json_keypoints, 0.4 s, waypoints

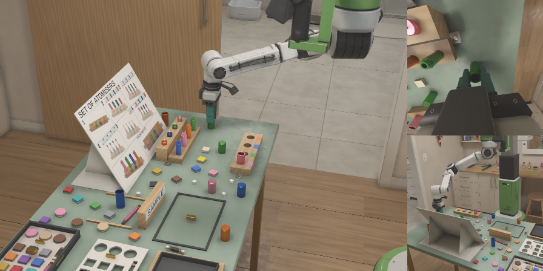R 799 -226 847, 0 0 -100, 7 -100 0, 26. Base. Camera 258 1530 1804, 27 -83 -49, -95 -32 2
{"arm": {"points": [799.2, -225.7, 966.6, 797.7, -202.9, 846.6, 800.7, -248.3, 846.6]}, "base": [0.0, 0.0, 0.000]}

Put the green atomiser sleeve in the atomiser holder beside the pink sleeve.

{"arm": {"points": [798.4, -224.6, 984.2, 797.8, -214.6, 864.2, 799.1, -234.6, 864.2]}, "base": [0.1, 0.0, 0.000]}
